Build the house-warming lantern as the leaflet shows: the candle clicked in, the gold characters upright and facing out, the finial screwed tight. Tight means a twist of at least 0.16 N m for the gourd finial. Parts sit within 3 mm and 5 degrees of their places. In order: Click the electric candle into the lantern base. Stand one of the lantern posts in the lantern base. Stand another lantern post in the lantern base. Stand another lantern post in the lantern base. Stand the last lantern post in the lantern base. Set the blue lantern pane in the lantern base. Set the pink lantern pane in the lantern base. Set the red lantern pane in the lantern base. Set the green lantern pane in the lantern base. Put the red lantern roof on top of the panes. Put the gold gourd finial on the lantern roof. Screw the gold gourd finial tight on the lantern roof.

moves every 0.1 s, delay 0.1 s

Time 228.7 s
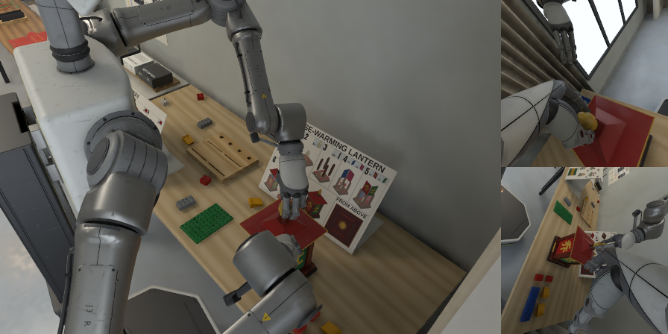C542 R525672360552585496483515597103t509490633i525612635m507613635r489613631e448641281 L525686422499600500482499598030t514475634i525428635m507429635r490456572e484583506

L498499500500502499500t500494499i500503499m500501499r500500499
L498499499500513499500t501488498i500507499m500504498r500500497
L498500500501529500500t501490498i500506499m500503498
L499500502500540501500t501489498i499505499m500504498r500500497e502564504
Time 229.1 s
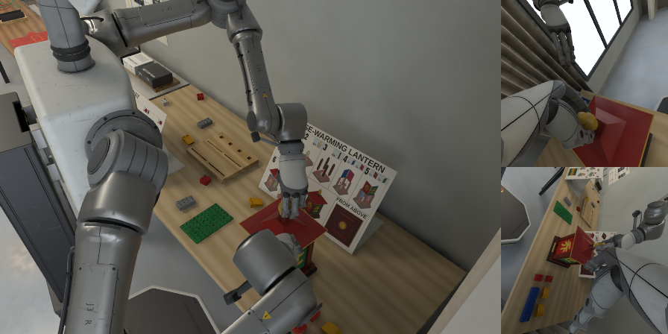C542 R525672360552585496483515597103t509490633i525612635m507613635r489613631e448641281 L525687421501600501495499600027t515473634i526429635m507431635r490456570e484597511

L499499502500547501500t501487497i499506498m500505498r500500497
L498499499500552501500t501486497i499508498m499506498r500500497e512534460
L498499498500554501500t501484496i499510497m499508497r500500497
L498499499501555501500t501482495r500500497e513512439
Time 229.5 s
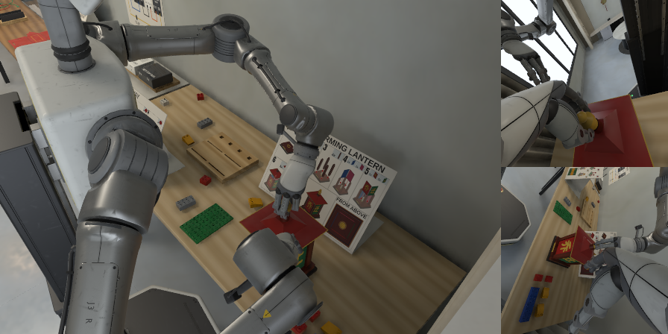C542 R525672360552585496483515597103t509490633i525612635m507613635r489613631e448641281 L525687422501600500552500585026t515472634i526429635m507431634r490456567e486610504

L498499500501555500500t501481495i498511497m500508497r500499497
L498499501501549500500t501487497i499508498m500505498r500500498e507500443
L498499501502531500500t500496500i500502500m500502500r500500501
L499499501502513500500t500501500i500499500m500499500
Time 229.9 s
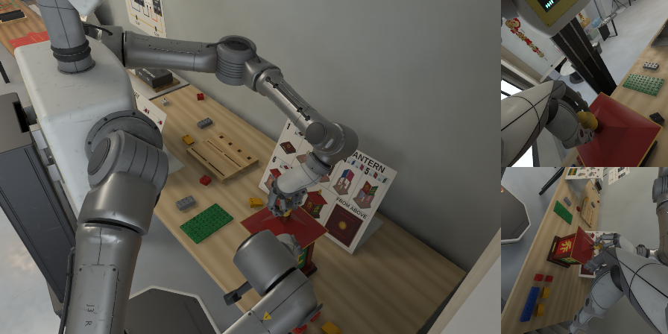C542 R525672360552585496483515597103t509490633i525612635m507613635r489613631e448641281 L525687422500600499598501520026t515472634i526429635m506432634r490456563e490613480

L499499501r500500502
Lt500501500i500499500m500499500
Lt500501500i500499500m500499500
Lt500503500i500497500m500497500
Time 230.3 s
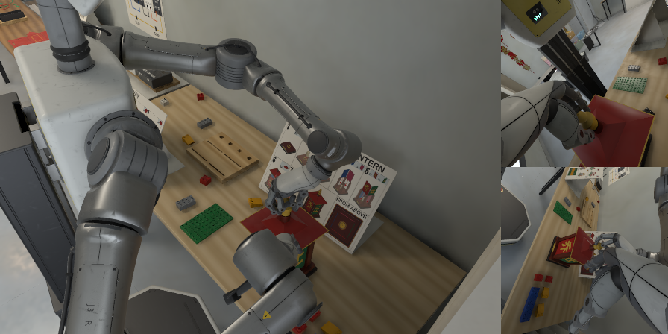C542 R525672360552585496483515597103t509490633i525612635m507613635r489613631e448641281 L525687422499600500599501514029t515474634i526427635m506430635r490456565e490613478

Lm500496500
hold
L498499501500485499500t500499500
L498499501500463499500i500499500m500499500r500500501e497500536
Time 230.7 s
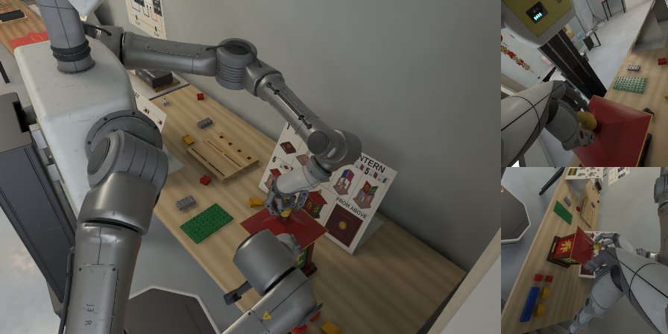C542 R525672360552585496483515597103t509490633i525612635m507613635r489613631e448641281 L525687422500600500599500515035t514477634i526424635m506426635r490456565e490613478

L499499502500448499500t500499500m500497500r500501504
L498499502499444500500i500499500r500501505e491494555
L498498501498444500500t500501500r500500504
L498498500498445500500t500500501i500501500m501500500r500500503e487477548
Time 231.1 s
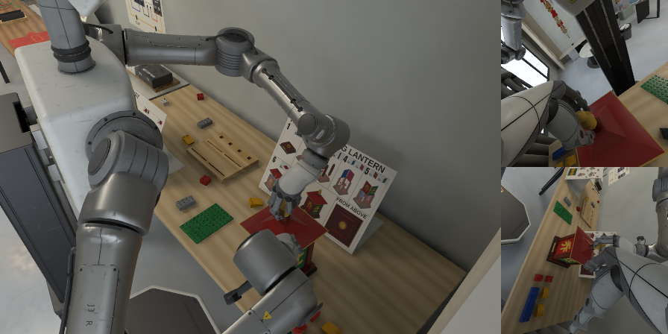C542 R525672360552585496483515597103t509490633i525612635m507613635r489613631e448641281 L525687422500600502571498571036t514475634i526423635m506424635r490457568e488612496

L498499500498450499500t501496500i500504500m501504500
L498499500499456499500t501495500i500505500
L498498500499461499500t501494500i500505500m500504500e498443496
L497498500498474499500t500501500i500505500m500504500
